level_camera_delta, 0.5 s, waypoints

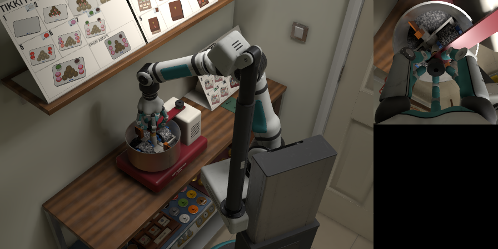R -140 1181 1289, 0 100 1, 75 0 -66, 47, tips 0 -32 147, 30 -10 146, 18 25 147, -18 25 147, -30 -10 147. Base. Camera 2286, 0 68 74, 100 0 0

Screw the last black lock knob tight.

R501500500500499500492t500505500i497501500m497497500r503495500l505502500
